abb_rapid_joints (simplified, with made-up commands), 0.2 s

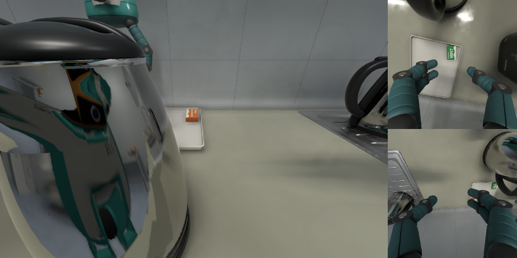R joints 136 79 -91 134 114 -80 -10, 324 -165 310, 32 1 -95, 1 100 1, 58, tips 0 -38 146, 12 37 147, -12 37 147. L joints 111 45 -101 69 121 -82 -41, 537 149 174, -9 -2 -100, -15 99 -1, 56, tips 0 37 145, 12 -36 147, -12 -35 147. Torso joints 489. Base. Head 0 27. Camera 200 0 215, 89 0 -46, 0 -100 0
T_ROB_R: MoveAbsJ [136.4,79.1,-91.4,133.6,113.5,-80.0,-9.8], v10, fine, tool0;
T_ROB_R: g_MoveTo 58.3;
T_ROB_R: Set_thumb [0.0,-38.3,145.7];
T_ROB_R: Set_index [11.5,36.8,146.7];
T_ROB_R: Set_middle [-11.5,37.4,146.6];
T_ROB_L: MoveAbsJ [110.9,45.3,-101.4,69.0,120.9,-82.4,-41.4], v10, fine, tool0;
T_ROB_L: g_MoveTo 55.9;
T_ROB_L: Set_thumb [0.0,37.3,145.1];
T_ROB_L: Set_index [11.5,-36.0,146.6];
T_ROB_L: Set_middle [-11.5,-35.5,146.6];
Set_torso [488.6];
Set_base [0.0,0.0,0.0];
Set_head [0.0,27.5];

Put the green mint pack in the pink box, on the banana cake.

T_ROB_R: MoveAbsJ [136.2,79.0,-91.5,133.5,113.5,-79.9,-9.9], v10, fine, tool0;
T_ROB_R: g_MoveTo 58.9;
T_ROB_R: Set_thumb [0.0,-38.0,145.7];
T_ROB_R: Set_index [11.5,37.0,146.8];
T_ROB_R: Set_middle [-11.5,37.1,146.7];
T_ROB_L: MoveAbsJ [105.5,40.4,-103.0,62.5,122.6,-81.3,-43.6], v300, fine, tool0;
T_ROB_L: Set_thumb [0.0,38.1,144.7];
T_ROB_L: Set_index [11.5,-35.7,146.8];
T_ROB_L: Set_middle [-11.5,-35.2,146.6];
